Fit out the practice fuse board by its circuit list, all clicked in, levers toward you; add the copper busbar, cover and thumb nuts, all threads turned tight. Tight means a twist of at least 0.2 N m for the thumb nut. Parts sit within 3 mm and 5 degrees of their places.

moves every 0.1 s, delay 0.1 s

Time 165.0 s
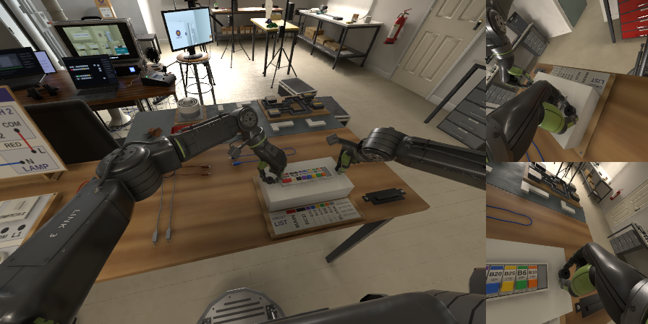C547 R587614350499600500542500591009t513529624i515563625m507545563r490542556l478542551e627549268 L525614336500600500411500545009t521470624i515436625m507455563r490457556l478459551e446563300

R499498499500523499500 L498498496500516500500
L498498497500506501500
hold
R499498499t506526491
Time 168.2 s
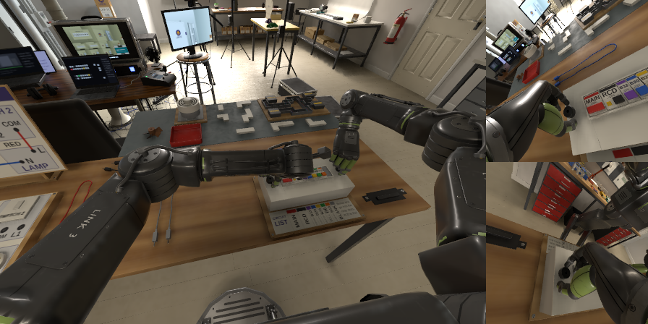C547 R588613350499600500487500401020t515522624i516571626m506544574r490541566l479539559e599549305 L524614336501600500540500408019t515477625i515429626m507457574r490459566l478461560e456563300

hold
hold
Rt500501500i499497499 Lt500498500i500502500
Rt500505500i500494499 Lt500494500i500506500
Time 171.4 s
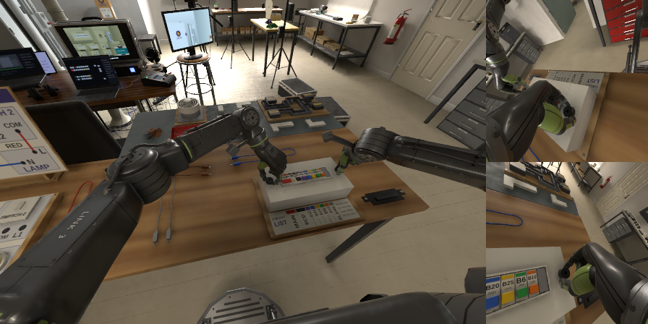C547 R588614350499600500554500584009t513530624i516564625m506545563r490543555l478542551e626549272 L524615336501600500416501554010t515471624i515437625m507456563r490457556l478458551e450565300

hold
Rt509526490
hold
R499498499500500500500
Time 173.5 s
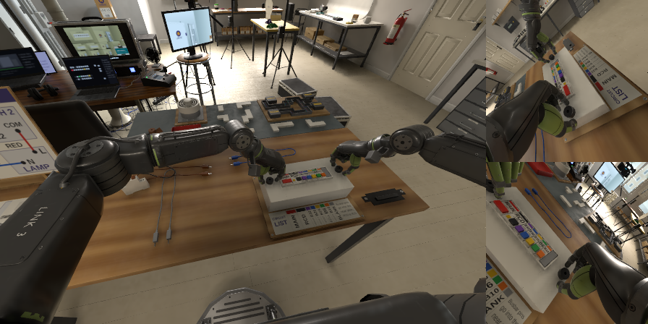C547 R588614351500600499444500583020t516523624i515571625m507543573r490539564l479539559e630551263 L524614336500600500403500474020t515478624i515429625m506457573r490459563l479461558e432558300

R498498499500460500500 L499499498500472500500
R498498499500455501500r500501501 L499499499500468500500r500501501
R499498499501448501500 L499499500500463500500r500501501
R499499499501445501500 L500499499500461499500
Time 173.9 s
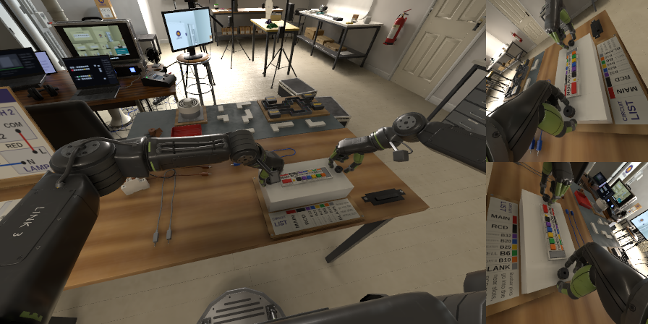C547 R588614351500600499407501537019t516523624i515571625m507543574r490540565l478539559e626551273 L524615336500600500422500437020t515478624i515429625m506457574r490459565l479461560e431558300

R499499498501444500500e468502549 L500499499500460499500
R498499498501444500500 L499499499500460500500e528515501
R498498499501443500500e460500545 L499499499500460500500
R499500498500444499500 L499499498500460500500
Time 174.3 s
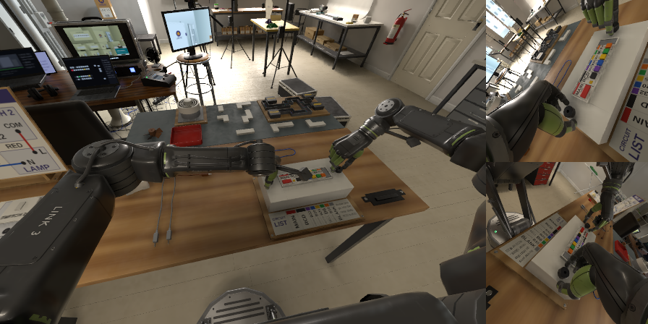C547 R588614351499600501410499457019t516523624i515571625m507543574r490540566l478539559e613552292 L524615336500600500470500405020t515478624i515429625m506457574r490460566l479461560e439561300

R500499498501444499500e466496529 L500498499500460500500
R500499497501449499500 L500499498500464500500
R500498498500456499500 L499499498500469500500e532499497
R500499498500471499500 L499499498500480500500
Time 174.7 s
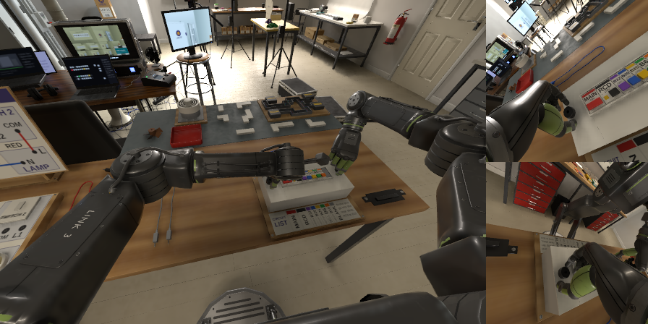C547 R588614350499600501467500405019t516523624i515571625m507543574r490540566l478539559e601551303 L524615336501600500526500404020t515478624i515429625m506457574r490460566l479461560e453564299

R499498499500487499500 L499499499500491501500
hold
hold
Rt499502500i500499500 L499499499500501500500t500498500i500502500
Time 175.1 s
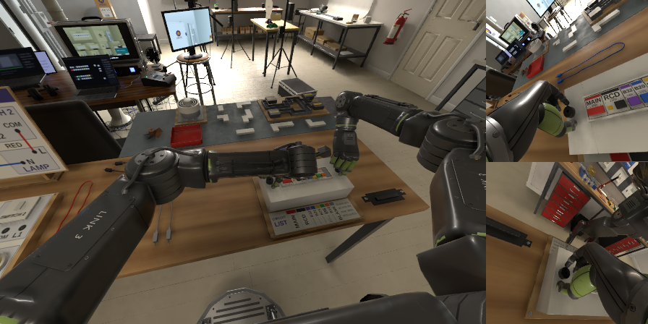C547 R588614350499600500494500400019t516523624i515571625m507543574r490540566l478539559e598550305 L524615336500600500544500410020t515478624i515429625m506457574r490460566l479461560e459563299

R499499498501501500500t499505500i500496500 Lt500495500i500505500
hold
R499498499500501500500t500504500i500496500 Lt500496500i500505500
R499498499500502500500t500504500i500496500 L499499498500501499500t500496500i500505500
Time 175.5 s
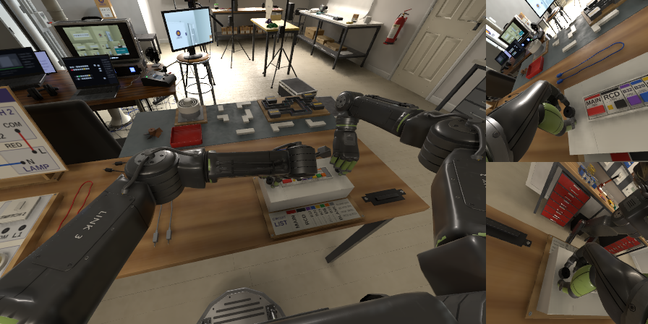C547 R588614350500600500493500400014t515526624i515568625m507543574r490540566l478539559e599550305 L524615336500600500543500410014t515474624i515432625m506457574r490460566l479461560e459563299

R499499499500502500500t500504500i500498500 L499499499500502499500t500496500i500505500
R499499498500503500500t500504500i500501500 L499499499500503500500t500499500i500502500
R499499498500506500500t501503499i501495499 L499499499501504500500t501490497i501510497m500499499r500500499l500500499
R499499499500515500500t501513496i502485496m500500498r500500498l501500498 L499499499501510500500t502480493i503519493m500500497r500500497l500500497
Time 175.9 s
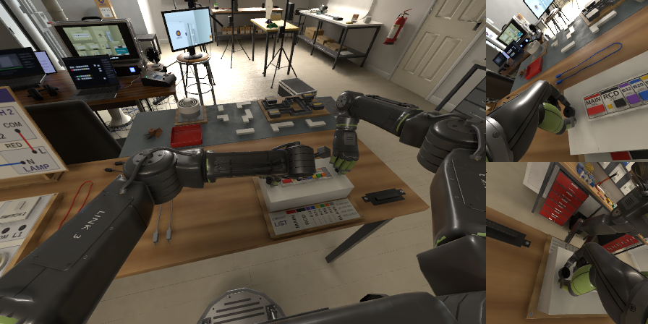C547 R588614351500600500490500401011t515529625i515568625m507543574r490540566l478539559e598550305 L524615336500600500541500409011t515472625i515435626m506457574r490460566l479461560e458563299

R499498499500524499500t502522492i503477492m500500497r500500497 L499499498500517500500t502474490i504524490m500500497l501500497
R500498498500535499500t503524491i504475491m500500497r500500497l501500497e511502493 L499498499500525500500t502475491m500500497r500500497
R499498498500544500500m500500497r500500497 L499498499500531500500t502475491i505524490m500500497r500500497l501499497
R499498499500548500500m500500497r500500497l500500498 L499498499500535500500m500500497
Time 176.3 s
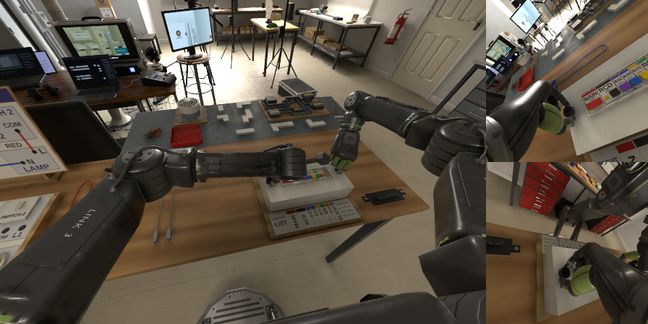C547 R588614350500600500457500410008t514531624i516565625m507543571r490540563l479540557e601551303 L524615336500600500518500402009t516470624i515436625m506457571r490460563l479461557e451562300

R500498499500548500500m500500497r500500497l500500498e528500474 L499498498500535500500i503524491m500500497r500500497l500500498e473506499
R500498498500549500500t505524491m500500497r500500497l500500498 L500498498500535500500t505475491m500500497r500499497l500500498
R499497498500549500500 L500498499500535500500t508476491m500500497l500500498
R499497498500549500500m500500497r500501497l500501498 L499498499500534500500
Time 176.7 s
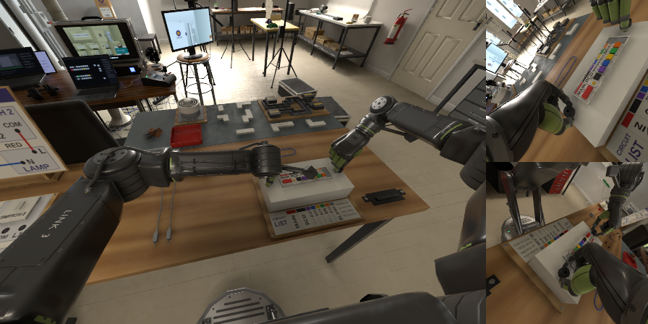C547 R588614350500600500408500460008t514531624i518565625m507543567r490540560l479540554e614551291 L524615336500600500467500405008t512470624i520437625m506456567r490460559l479460554e439563300

R499498499500550500500 L499498499500534499500t507475491i501524490m500500497r500499498l500499498
R498498499500549500500 L499498498500535499500
R498497499500548500500t507524491m500501498r499501499l500501498 L500498498500535500500
R498497499500545500500 L500498498500532500500m500498499r499499499l500499499
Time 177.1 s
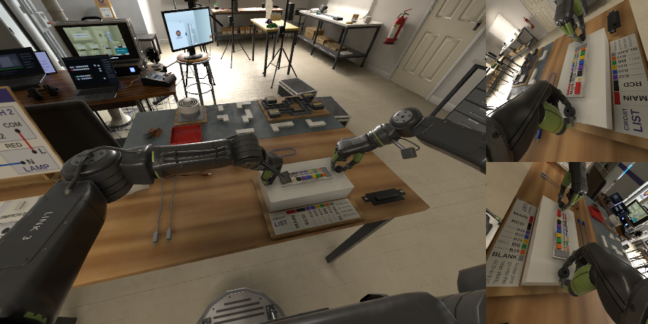C547 R588615350500600500405501531008t514531624i518564625m507544565r490541557l479541552e625551274 L524615336500600500425500433009t516470624i517436625m506456564r490459557l479459552e431563299

R498498499500541500500 L500498498500529500500
R498498499500537500500m500501499r500502499 L499498498500527500500
R498498499500535500500 L499498498500525500500
R498498499500535500500 L499499498500524500500
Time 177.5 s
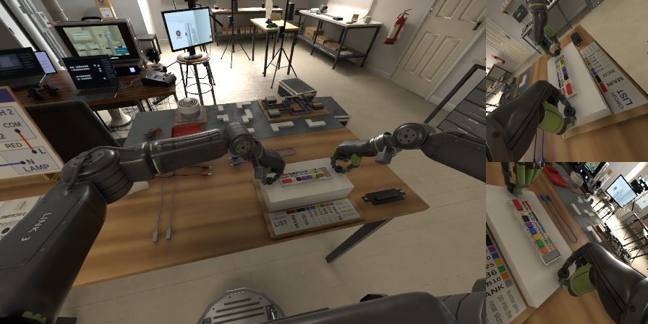C547 R588615350500600500440500580009t515530624i518564625m507545563r490542556l478541551e629551263 L524615336500600500404500471010t517471624i517437625m506455563r490458556l478458551e431564299

R497498499500534499500 L499498498500524500500
R497498499500535499500 L499498498500526500500
R498498500500537499500t508525490e496497512 L499499497500527500500e523497503
R498498500499541499500 L499498497500529500500e528490504
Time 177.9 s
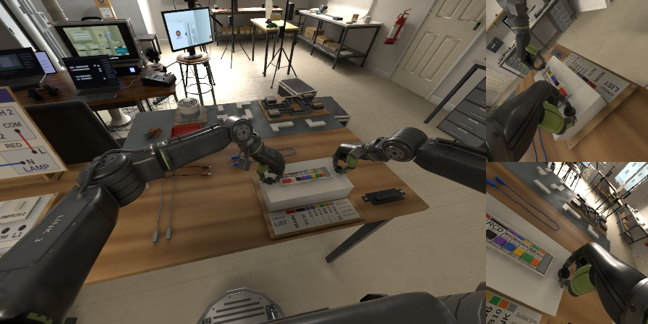C547 R588614350499600500487500599009t514530624i518564625m507545562r490543556l478541551e630551261 L524615336500600500400500507010t517471624i517437625m506455563r490458556l478458551e437567299

R498498500499546499500 L499498498500532501500
R498498500500544499500e486497533 L499498498500531501500
R498498500500538499500 L499498498501527500500
R498498501500524498500 L499498498501517500500
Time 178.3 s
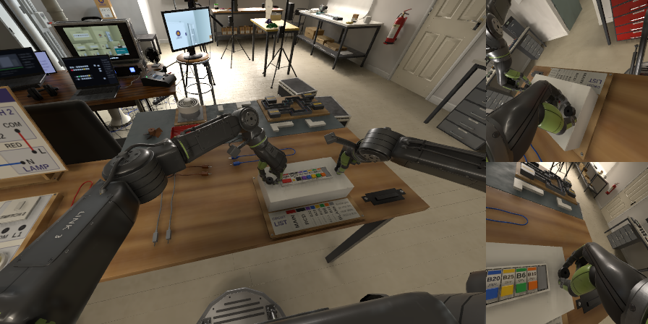C547 R588614350499600500547501588009t515530624i518564625m507545562r490543556l478541551e626550271 L524615336500600500413500549010t517471624i517437625m506455563r490458556l478458551e450564300

R498498501500510498500
hold
L498498497500500501500
R498498501t509525491i501478492
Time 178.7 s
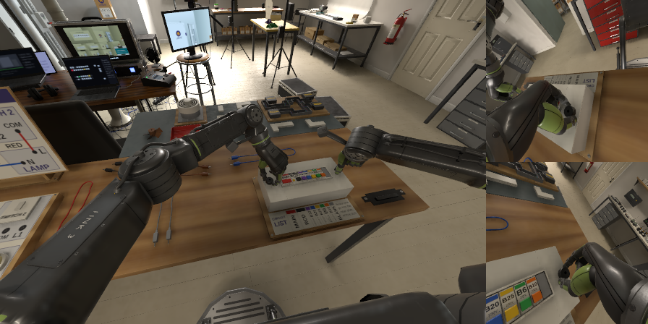C547 R588615350500600501565500576009t515530624i518564625m507545562r490543556l478541551e624550276 L525615336501600500421501561010t518471624i517437625m506455563r490458556l478458551e456564300

R499498499500500500500 L499499498500500500500
hold
Lt501475491r500499500
Rt503525491i504478492
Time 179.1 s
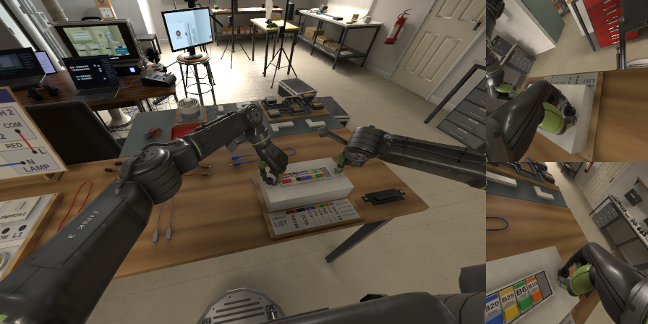C547 R588615350499600501565500576009t519531624i515564625m507545562r490543556l478541551e624550276 L525615336501600500421501562010t517471624i517437625m506455563r490458556l478458551e456564299

Rt502523491i504479492 Lt501476491i503522491
Rt501511497i502490497 Lt501488497i501511497
R498498502499498499500t500499500i499500500 L498498498501499501500t501500500i499500500r500501500
R498498502499492499500t500498500i499502500 L498498498501494501500t501502500i499497500
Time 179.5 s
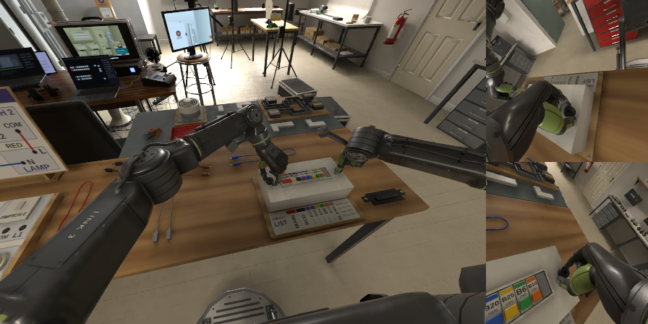C547 R588615350499600501565500576009t520531624i515565625m507545562r490543556l478541551e624550276 L525615336501600500421501562011t516471624i517437625m506455563r490457556l478458551e456564299

R498498502500484500500t501496500i500504500 L498499499500488501500t501504500i500496500
R499499500500472500500t499494500i500506500m500499503r500498502l500499502 L498499499500480500500t500505500i500494500m500501503r500501502l500501502
R500499499500460500500t497494500i500504500m500498507r500497504l500499503 L498499499501471500500i499495500m500502507r500501504l500501503
R501499498500455500500t496497500m500498508r500498506l501498506 L498499498500467500500t499502500m500502507l501503504e465500500
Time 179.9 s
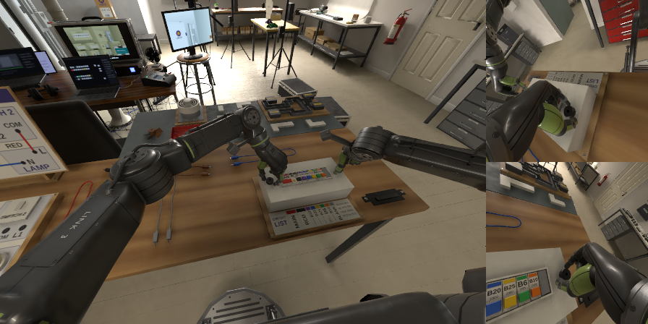C547 R587614351499600500545500589016t520526624i515569625m507545563r490543556l478541551e626550271 L525615336500600500412500548017t517476625i516432625m506455563r490458556l478459551e450565300

R501498498501458500500m500499507l500500504 L499499498500470499500t499500500m500501507r500501506l501501505
R501498499501462500500m500500505r500500503l500500502 L499499499500473499500m500500505
R500499500501464500500t499500500m500500502r500500502l500500502 L499499499500475500500m500500502r500500504l500500503
R500499500501464500500m499501502r500500502 L499499499500475500500m500499502r500500502
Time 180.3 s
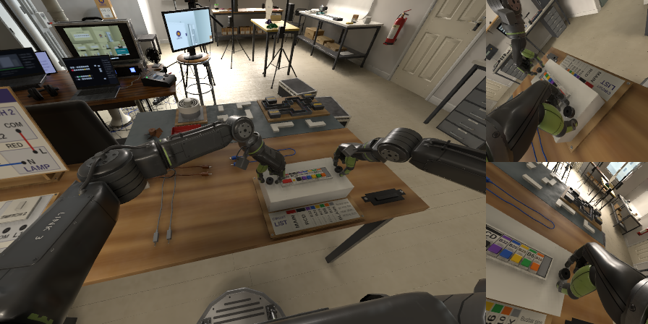C547 R587614350500600499485501599019t516523624i515571625m507543572r490540562l478540556e630551262 L524615336500600500400500505020t516478625i515429625m506457572r490460563l479461557e436564300

R500499500500464500500r500500502 L500499499500475499500r500500502l500500502
R499498499500465500500r500500502l501500502 L499499499500475499500
R498498499501463501500i500499500m500500501r500500502 L499499498500474500500m500500501e496495500
R499498498501461501500e493499523 L499498499500472500500
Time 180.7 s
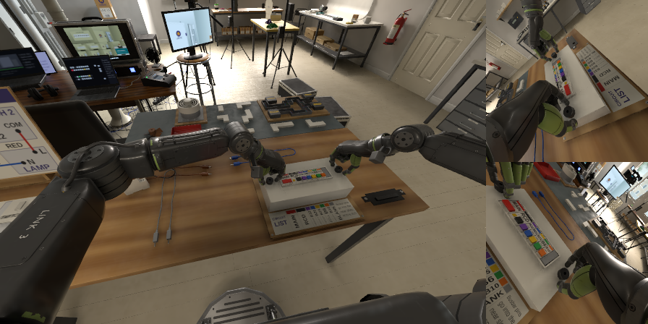C547 R588615351500600499438501578020t515523624i515572625m506544574r490540565l478540558e629551264 L525615336500600500405500469020t516477625i515429625m506456574r490460566l478461559e431561299

R499498499501457501500l500499501 L499499499500470500500
R498498499501451500500 L499499499500465500500
R498499499501446500500e476502546 L499499499500462499500
R498498499501444500500 L500498499500460499500
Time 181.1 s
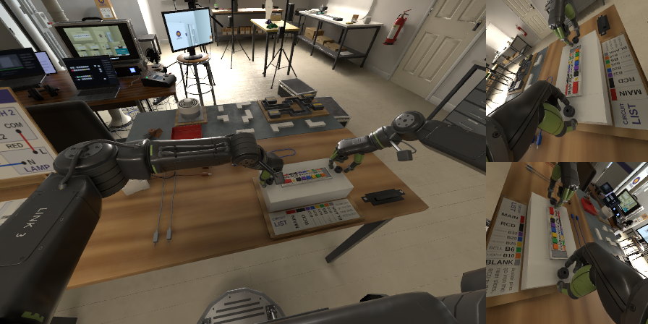C547 R588615351500600500403500526019t515523624i515571625m506543574r490540566l479539560e624552276 L524615336499600500428500431020t516477625i515429625m506456574r490460566l478461559e432559300

R499498499501443500500 L500499499500460500500
R499499498500443500500e461502545 L500499499500460500500e532517500
R499500498500444500500 L499499499500460500500
R499499498501444499500 L499499498500460500500
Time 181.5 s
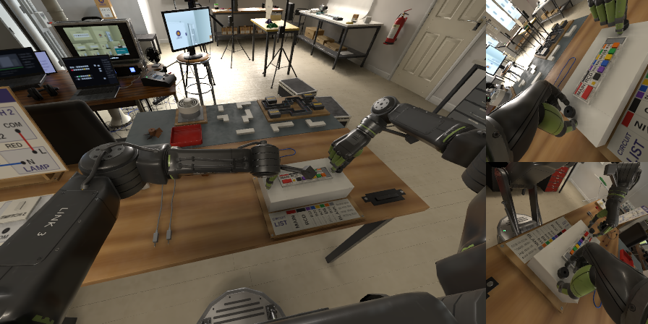C547 R588614351499600501410500455019t515523624i515571625m506543574r490540566l479539560e611552295 L524615336500600500471500404020t516477625i515429625m506456574r490460566l478461559e441562300

R499499498501446499500e470497524 L499499498500462500500e537502498
R500499498500452499500 L499499498500466500500
R500498498500464499500 L499499498500474500500
R500499498500481499500 L499499498500487500500
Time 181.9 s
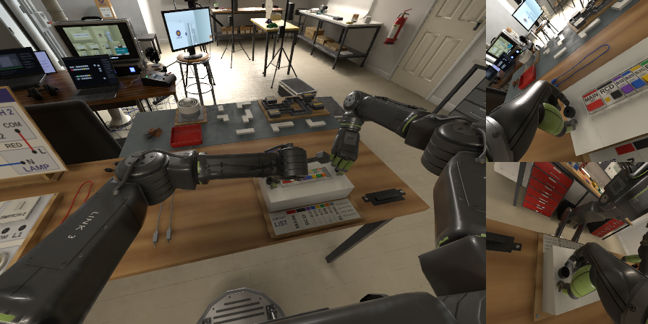C547 R588614350499600500469500405019t515523624i515571625m506543574r490540566l479539560e599551304 L524615336500600500527500404020t516477625i515429625m506456574r490460566l478461559e455565299

hold
hold
Rt500504500i500496500 L500499499t499496500i499503500
R499498498501502499500t500505500i500495500 L500499499500501500500t499494500i499505500
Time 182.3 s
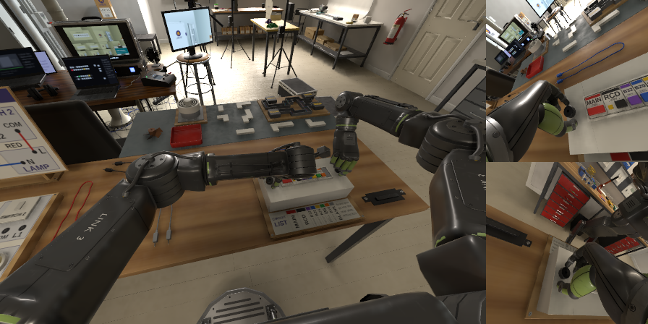C547 R588614350499600500493500400019t515523624i515571625m506543574r490540566l479539560e598551305 L524615336500600500544500410020t516477625i515429625m506456574r490460566l478461559e458566299

R499498498501504499500t500505500i500495500 L500499499500503500500i500505500
R499498498500507500500t500504500i500495500 L499499499500505500500t500495500i500506500
R499499499500514500500t500504500i500499500 L498499499500510500500t500495500i500506500
R499499499500524500500t499500500i500498500 L498499499500517500500t500499500i500502500
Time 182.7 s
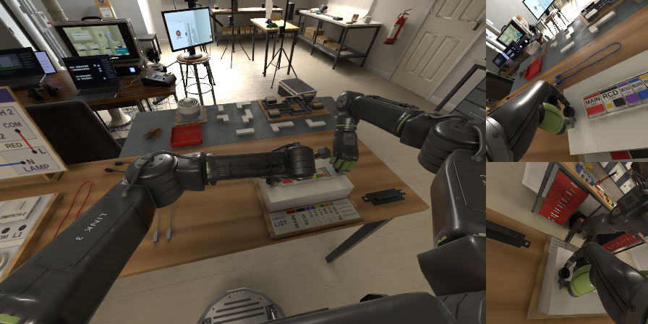C547 R588614350500600500488500401012t515528624i515567626m506543574r490540566l479539560e599551305 L524615336500600500540500408012t515472625i515434626m507456574r490460566l478461559e457566299

R499499499500535500500t501509498i502489497m500500499r500500499l500501499e510502493 L499499499500525500500t501490497i502510497m500500498r500500499l501500499e478495503
R500498498500544500500t502517494i503479493m500500497r500500497l501500497 L499499499500531500500t501480493i503519493m500500497r500500497l501500497
R500497499500548500500t503525491i504474490 L499498498500534500500t501473490i504525490m500500497
R500498499500549500500t503523491m500500497r500500497l501501497 L499498498501535500500t501474490m500500497r500500497e472494501
